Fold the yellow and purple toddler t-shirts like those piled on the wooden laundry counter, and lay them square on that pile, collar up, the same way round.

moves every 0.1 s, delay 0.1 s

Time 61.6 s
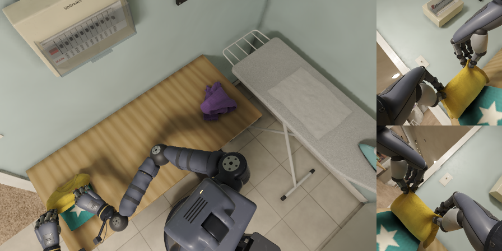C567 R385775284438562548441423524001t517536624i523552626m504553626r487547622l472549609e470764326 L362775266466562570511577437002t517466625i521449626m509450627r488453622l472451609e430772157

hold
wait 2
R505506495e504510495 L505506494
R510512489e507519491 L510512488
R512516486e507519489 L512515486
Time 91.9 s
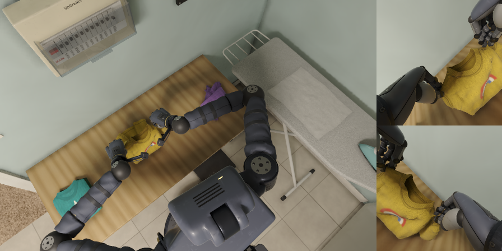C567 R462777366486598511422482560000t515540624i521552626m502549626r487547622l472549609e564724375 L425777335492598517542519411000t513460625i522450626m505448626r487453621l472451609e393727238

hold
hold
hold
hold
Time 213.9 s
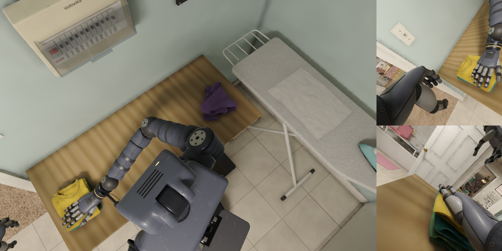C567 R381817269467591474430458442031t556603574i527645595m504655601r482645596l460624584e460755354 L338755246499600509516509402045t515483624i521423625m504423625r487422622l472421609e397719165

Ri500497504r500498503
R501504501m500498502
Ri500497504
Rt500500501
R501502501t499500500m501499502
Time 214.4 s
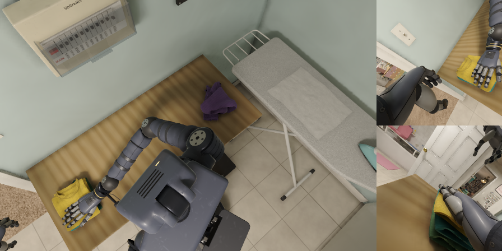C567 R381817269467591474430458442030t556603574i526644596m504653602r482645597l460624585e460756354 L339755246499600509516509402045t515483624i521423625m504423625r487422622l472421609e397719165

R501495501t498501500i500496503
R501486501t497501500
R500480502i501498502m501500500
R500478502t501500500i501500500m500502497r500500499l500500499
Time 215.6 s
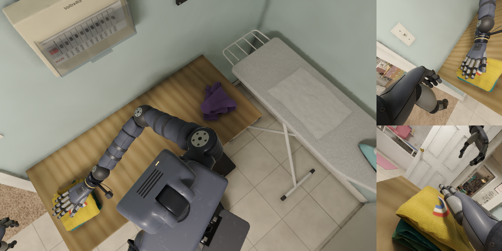C567 R374805279468591474430459442029t556604574i527643597m504653601r482645598l460623585e454741361 L338755247499600509516509402045t515483624i521423625m504423625r487422622l472421609e397719165

R494518507
R498520503
R500521501
R500520500
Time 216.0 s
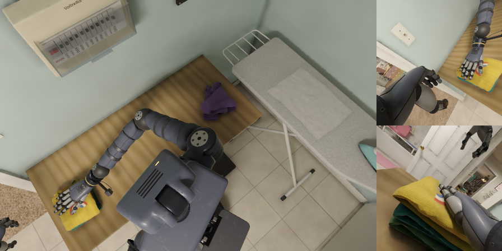C567 R371814281468591474430459442029t556604574i527643597m504653601r482645598l460623585e455745359 L338755247499600509516509402045t515483624i521423625m504423625r487422622l472421609e397719165

R500513500
hold
Rl500500501
Rm500500501
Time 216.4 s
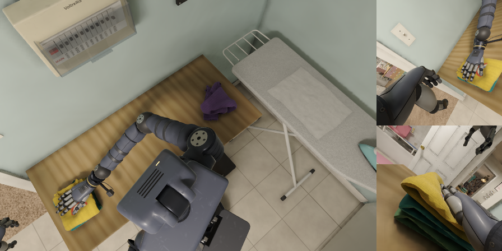C567 R371817281468591473430458442029t555604574i527644596m504654601r482645597l460623584e456749356 L339754247499600509516509402045t515483624i521423625m504423625r487422622l472421609e397719165

R500500501
R500484501i500499502
R500466501501501499500t500499501
R501455500m500500499
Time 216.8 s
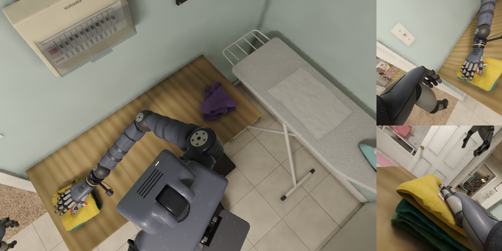C567 R371813281468591474430459442030t555604574i527644597m504654602r482645598l460623585e455747358 L338755246499600509516509402045t515483624i521423625m504423625r487422622l472421609e397719165

R503454501501501499500i500500499e490460516
R510457506502504498500i500501498m500500499
R519462511502507496500i500500499
R526468516502507496500t500501500m500500501
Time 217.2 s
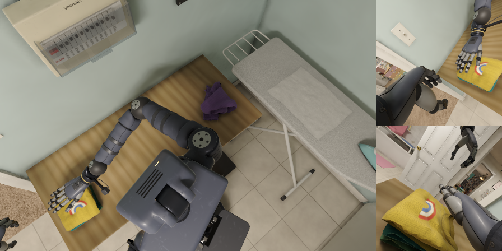C567 R374794283469592477426461445030t555603575i527644596m504654601r482645598l460623585e453732365 L338755246499600509516509402045t515483624i521423625m504423625r487422622l472421609e397719165

R530473519502507496500
R532476521502507496500
R532478522503507496500e519479523
R532480524502508496500m500500499e520478521
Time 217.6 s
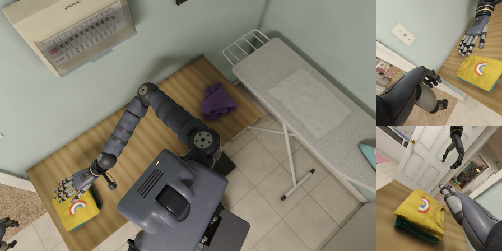C567 R387782292472594483418467453029t555604575i527643597m504654602r482645598l460623585e460723376 L338755247499600509516509402045t515483624i521423625m504423625r487422622l472421609e397719165

R531481525502510495500e522482520
R531482527502512495500m500500499e524485519
R531483528502512495500
R531486529502511495500
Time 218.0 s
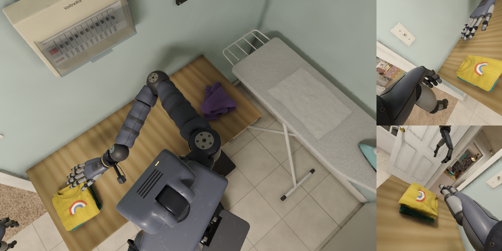C567 R401774303476597490410474466029t555604575i527643597m504653601r482645598l460623585e470715386 L338755246499600509516509402045t515483624i521423625m504423625r487422622l472421609e397719165

R530488529502511495500
R530490531502511495500e530487514
R528492530501510496500e531487512
R517496518501506497500e520494508
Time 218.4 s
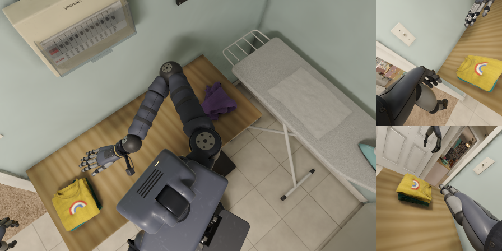C567 R414769316481598496404480481029t555604575i527643597m504653601r482645598l460623585e483710393 L338755247499600509516509402045t515483624i521423625m504423625r487422622l472421609e397719165

R506499506e506499502
Re499498500
R498500500
hold
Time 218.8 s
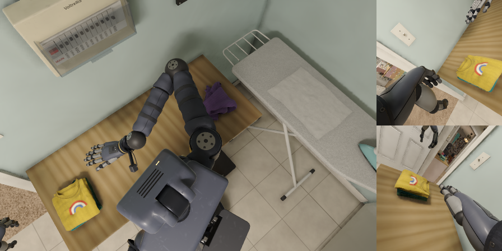C567 R417768320483598497403483484029t555604575i527643597m504653601r482645598l460623585e488708395 L338755247499600509516509402045t515483624i521423625m504423625r487422622l472421609e397719165

hold
Rt511492504i499496506m500498503
Rt523467520i497487514m500487512r501494506l501499501
Rt514437538i495471523m500477518r503485513l503495506
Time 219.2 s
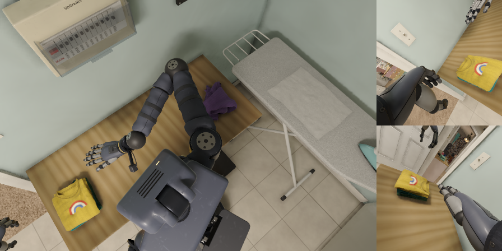C567 R417768320483598497403483484032t561600577i526642599m504652603r482645598l460623585e488708395 L339755247499600509516509402045t515483624i521423625m504423625r487422622l472421609e397719165

Rt480415545i495470521m500463519r504473519l507490510
Rt442414530i497480512m500467512r504471517l510485514
Rt449445513i499488506m500477506r502479510l507489509
Rt466470499r501488505l504494505
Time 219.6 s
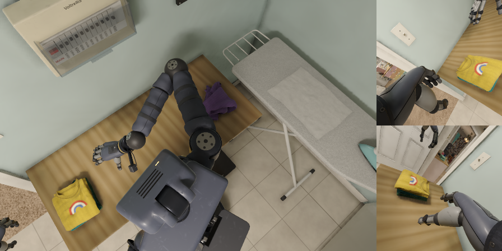C567 R417768320483598497403483484090t538506626i521611622m504612625r487615619l469610598e488708395 L338755246499600509516509402045t515483624i521423625m504423625r487422622l472421609e397719165

Rm500497500l501497502
Rt493495498l502497502
hold
Rl501498501 B497500500
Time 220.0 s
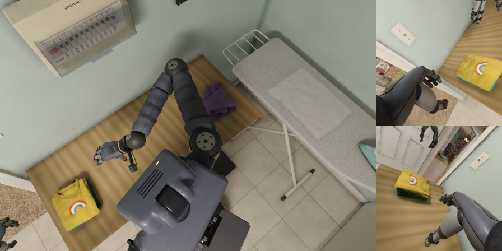C567 R417768320483598497403483484096t516488623i521606624m504606625r487607622l471605602e488708395 L338755247499600509516509402045t515483624i521423625m504423625r487422622l472421609e397719165

Rl500499501 B487500500
B471500500
B457500500
R507497497500501501500 B450500500
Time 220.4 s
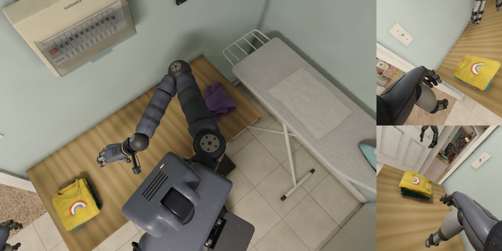C567 R423769316484599497403483484096t515488623i521606624m504607625r487607622l472604602e493708392 L344756244499600508516508402045t515483624i521423625m504423625r487422622l472421609e402719163

R506497497l500501500 B452500500
B461500500
B477500500
B493500498
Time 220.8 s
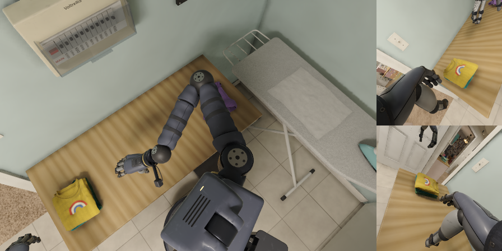C567 R442767306482598498403482485096t515488623i521606624m504607625r487607622l472603603e510708382 L364754233498600509516509402045t515483624i521423625m504423625r487422622l472421609e420719153

B501500491
B502500480
L501499501 B500500468
R504499500 L504497501 B500500457
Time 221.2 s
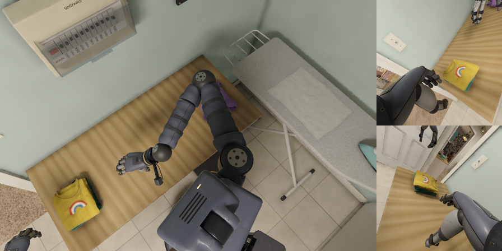C567 R443768310483599498402483488096t515488623i521606624m504607625r487607622l472603603e515708382 L361755240499600509512509401045t515483624i521423625m504423625r487422622l472421609e419719155

B500500448
L500500502 B500500440
R499501502 B500500433
B500500428
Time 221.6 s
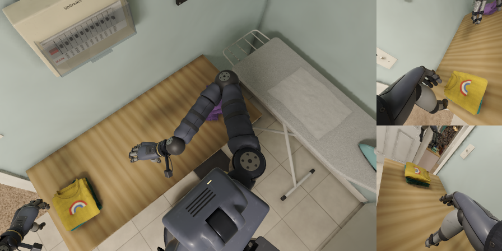C567 R455768322483598501402483504096t515488623i521606624m504607625r487607622l472603603e536708382 L363755267500600509495509401045t515483624i521423625m504423625r487422622l472421609e406719172

R502499500 L501499501 B500500424
B500500422
B500500421
B500500422
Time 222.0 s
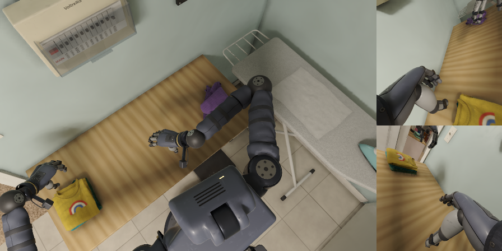C567 R475768336483598505405482527096t515488623i521606624m504607625r487607622l472603603e567708376 L373755304502600508473509404045t515483624i521423625m504423625r487422622l472421609e393720201

B500500424
B500500429
B500500435
B500500442
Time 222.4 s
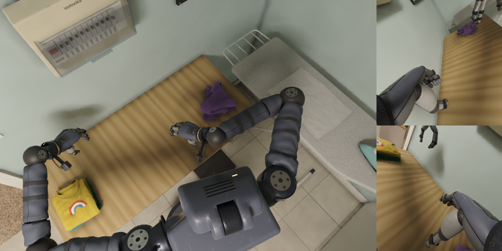C567 R496768345484598508414482547096t515488623i521606624m504607625r487607622l472603603e595708363 L389755336504600508452509413045t515483624i521423625m504423625r487422622l472421609e386719233

L499500499 B500500451
L499500498 B500500460
B500500471
R499500499 B500500482
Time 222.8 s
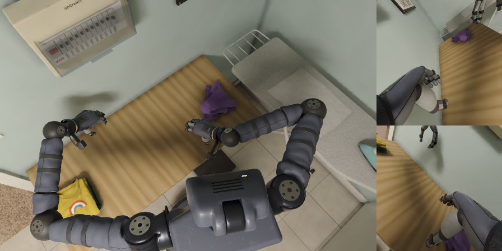C567 R511768349486598510421482559096t515488623i521606624m504607625r487607622l472603603e613708351 L403755354505600507440509420045t515483624i521423625m504423625r487422622l472421609e386719254

L499500499 B500500493
R498500500
hold
hold
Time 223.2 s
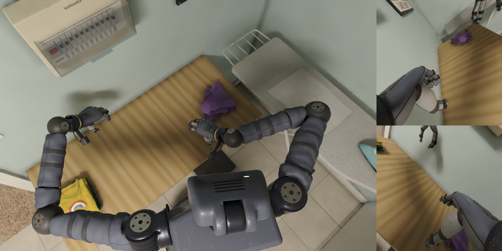C567 R512768349486598511422482561096t515488623i521606624m504607625r487607622l472603603e616709349 L405755357505600507439509421045t515483624i521423625m504423625r487422622l472421609e386719258

hold
hold
hold
hold
hold
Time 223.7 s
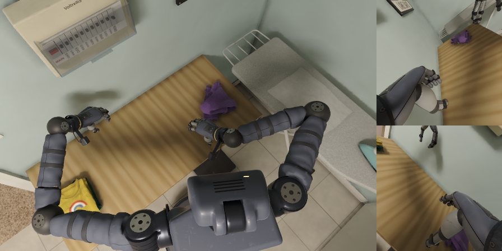C567 R512768349486598511422482560096t515488623i521606624m504607625r487607622l472603603e615709349 L405755357505600507439509421045t515483624i521423625m504423625r487422622l472421609e386719258

hold
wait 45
B500500498
B500500487
B500500469
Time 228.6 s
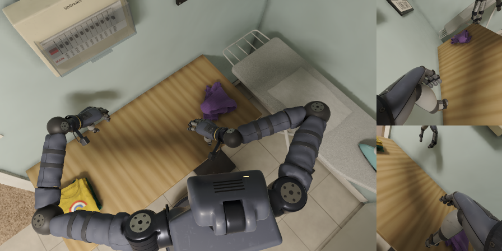C567 R512768349486598511422482561096t515488623i521606624m504607625r487607622l472603603e616709349 L405755357505600507439509421045t515483624i521423625m504423625r487422622l472421609e386719258

L502500501 B500500454
R503500501 B500500451
B500500461
B500500479
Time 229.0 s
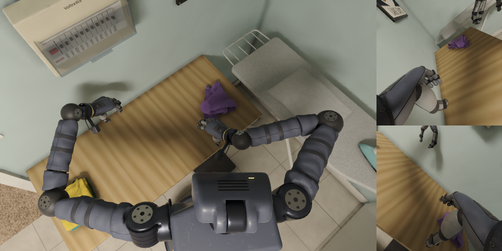C567 R525768350488598512430483569096t515488623i521606624m504607625r487607622l472603603e627709338 L419755370506600506430509429045t515483624i521423625m504423625r487422622l472421609e389719274

hold
R496500499 L496500498
hold
hold
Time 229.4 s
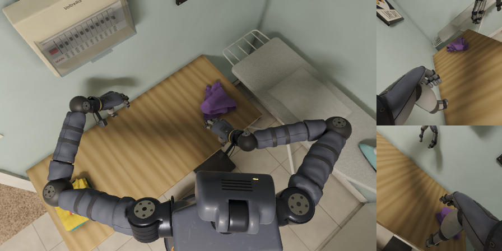C567 R528768350488598513433482572096t515488623i521606624m504607625r487607622l472603603e630709334 L424755374506600506427509432045t515483624i521423625m504423625r487422622l472421609e390719279

hold
hold
hold
hold
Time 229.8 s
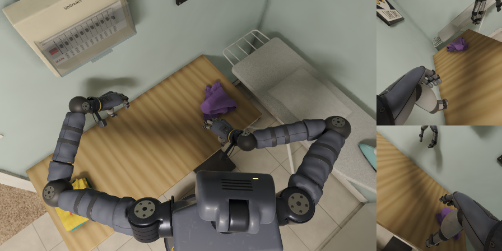C567 R528768350488598513432482572096t515488623i521606624m504607625r487607622l472603603e630709334 L424754374506600506428509432045t515483624i521423625m504423625r487422622l472421609e390719279

hold
hold
hold
hold
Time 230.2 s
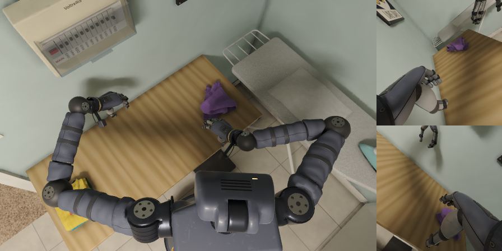C567 R528768350488598513432482572096t515488623i521606624m504607625r487607622l472603603e630709334 L424755374506600506428509432045t515483624i521423625m504423625r487422622l472421609e390719279

hold
R504494511502494499500t500511501i500490501m500493500r500494500l500495503 L519499499500494500500t500499500r500503500l500502500
R508489523504489498500t500517501i500484501m500487500r500488500l500490505 L538497499499489501500t500494500i500503500m500501500
R511487529505487498500t500516501i500486500m500487500l500490505 L547496498499487501500t500498500i500502500m500503500
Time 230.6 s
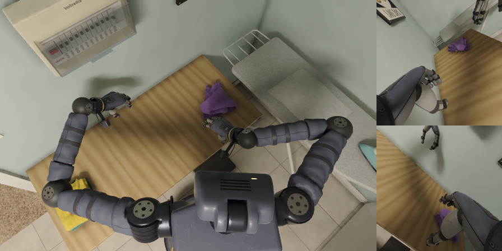C567 R529767353488598514428482567092t515494624i521599625m504603625r487603622l472600604e631707333 L429755373506600506432508427045t515483624i521423625m504423625r487423622l472422609e390719279

R511488529505487498500t500514500i500488500m500487500r500489500l501490504 L547496499499487501500t500494499i500504500m500502500
R510489530504487498500t500514500i500487500m500488500r500489500l501489502 L546497500499487500500t500501500i500501500m500502500
R509490531504487497500t500506500i500489500m500488500r500489500l500488501e499473497 L545497500499486500500
R509491531505487497500t500505500i500495500m500489500r500489500l500491500e495470499 L545498500499486500500i500499500
